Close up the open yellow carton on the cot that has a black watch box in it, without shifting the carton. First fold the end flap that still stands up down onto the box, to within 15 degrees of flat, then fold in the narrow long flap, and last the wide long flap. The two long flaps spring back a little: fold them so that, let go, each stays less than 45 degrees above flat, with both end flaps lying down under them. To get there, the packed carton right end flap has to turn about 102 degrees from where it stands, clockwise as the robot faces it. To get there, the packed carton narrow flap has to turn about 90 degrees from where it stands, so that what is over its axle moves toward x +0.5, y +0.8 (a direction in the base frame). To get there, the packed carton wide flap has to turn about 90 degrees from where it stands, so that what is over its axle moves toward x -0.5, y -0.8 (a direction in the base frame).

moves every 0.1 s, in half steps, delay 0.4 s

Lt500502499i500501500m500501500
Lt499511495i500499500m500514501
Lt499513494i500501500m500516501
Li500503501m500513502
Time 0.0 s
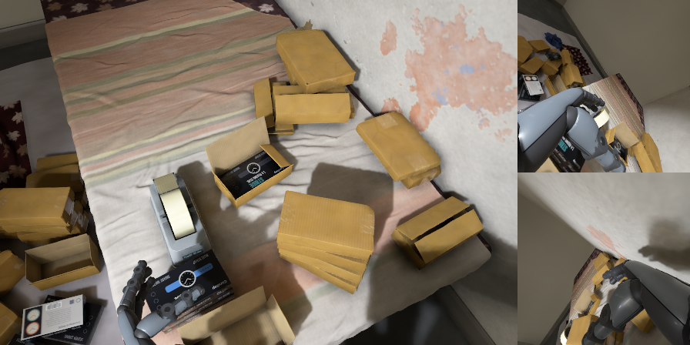C554 R627647331402508518519523595096t517487622i529606624m506607625r482607621e701647214 L463659308546513588586469459096t517513622i529394623m506393625r482393621e512681191

Lm500515499
Li500504501m500515499
Li500502500m500515498
Lm500514497
Li500503500m500514496
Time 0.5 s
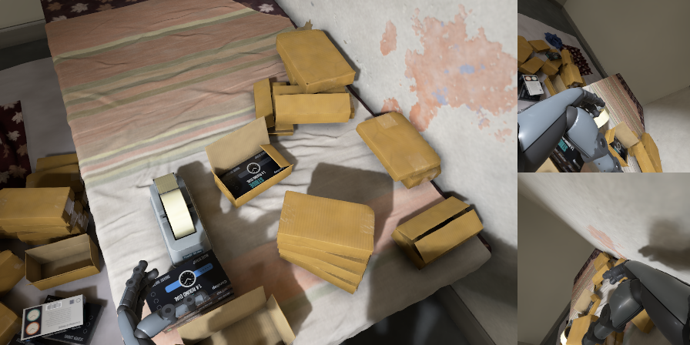C554 R627647331402508518519523595096t517487622i529606624m506607625r482607621e701647214 L463659308546513588586469459096t516525616i529396624m506409626r482393621e512681191

Lm500514495
Lm500513494
Lm500513493
Lm500512493
Lm500511492
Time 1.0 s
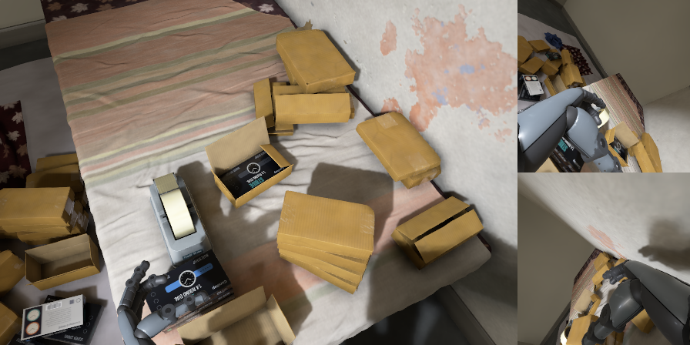C554 R627647331402508518519523595096t517487622i529606624m506607625r482607621e701647214 L463659308546513588586469459092t516526616i528401625m506434622r482393621e512681191

L501498501501500499500m500511491
L501490507507502493500m500510491
L506476517514502483500m500509490e486504506
L509462525522504472500m500508490e477504509
L509446531531508460500m500507489e470510516
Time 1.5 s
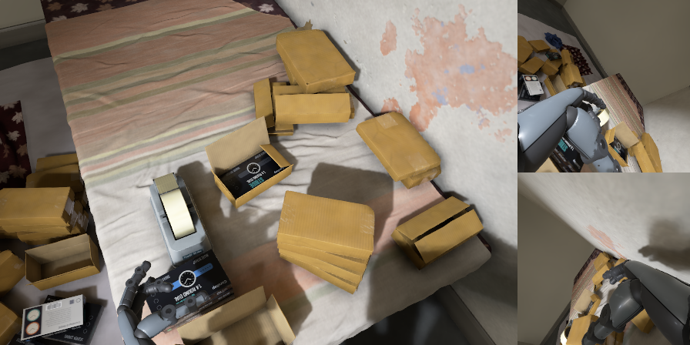C554 R627647331402508518519523595096t517487622i529606624m506607625r482607621e701647214 L463658308546513588586469459082t516526616i528402625m506453610r482393621e512681191

L507434538538510447500m500507489e462514524
L502428541541512433500m500506489e456516530
L495426542542514421500m500504491e451516539
L483428545539518409500m500501493e447516546
L472438551536524398500m500499495e442516553
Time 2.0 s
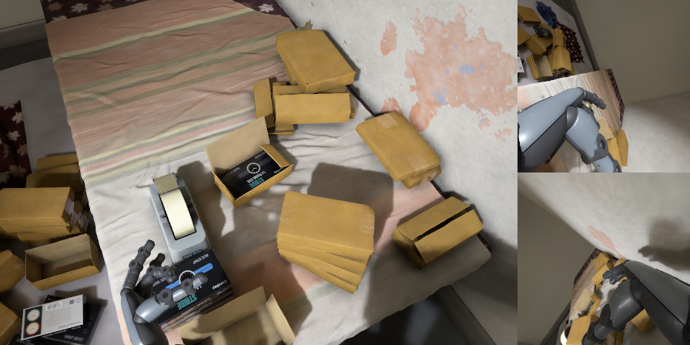C554 R627647331402508518519523595096t517487622i529606624m506607625r482607621e701647214 L465647314550483585574458448075t516526616i528402625m506467594r482393621e508683194

L464456562530528389500m500499496e441512560
L460478578522530381500m500498496e441508565
L461504594510534375500m500498496e442504570
L472532608501536374500m500498496e443500573
L489554619488536376500m500498496
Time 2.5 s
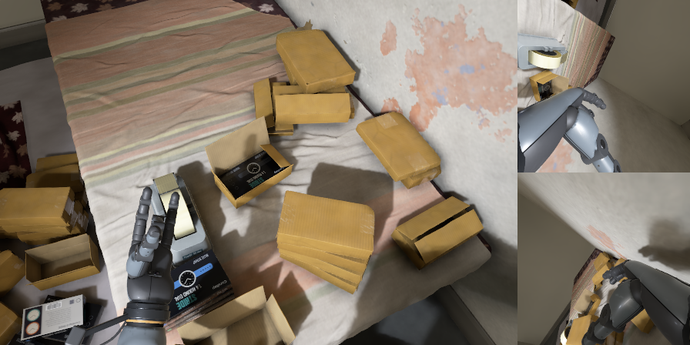C554 R627648331402508518519523595096t517487622i529606624m506607625r482607621e701647214 L460626327520423560517442420073t516526616i528402625m506471581r482393621e493687205

L512576627477536379500m500498496
L533590626470534386500m500498496
L555602616463530393500m500498496
L570606600454524401500m500497496
L578604580448520413500m500497497
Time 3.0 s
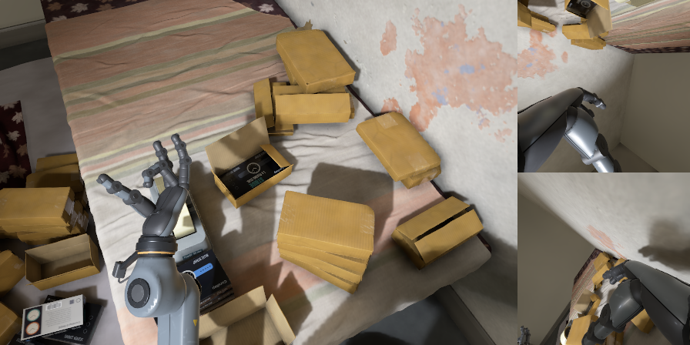C554 R627648331402508518519523595096t517487622i529606624m506607625r482607621e701647214 L450633355450442564436476427074t516526616i528402625m506468574r482393621e477687224

L582598559449516424500m500497497
L578590540450510437500m500497497
L569580524453506448500m500497497
L558566512457504458500
L547552504464502468500e486472531
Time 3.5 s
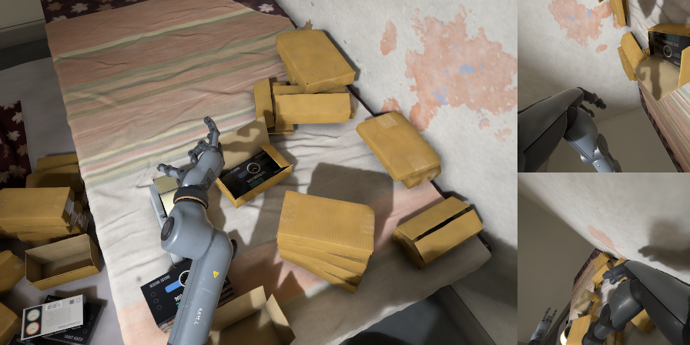C554 R627647331402508518519523595096t517487622i529606624m506607625r482607621e701647214 L467664384448524582421523444076t516526616i528402625m506464568r482393621e466681245

L535538498472500478500e489476523
L523524497482500485500e492482514
L511510500491500492500e496492507
Le499498504
hold
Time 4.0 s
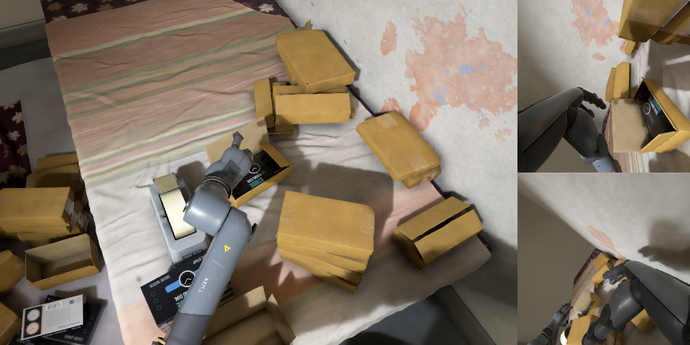C554 R627647331402508518519523595096t517487622i529606624m506607625r482607621e701647214 L484684388471571565431532435078t516526616i528402625m506460565r482393621e462674256

hold
hold
L499528530490508496500
L498556557482514490500
L495564545482512490500
L499560518487510493500
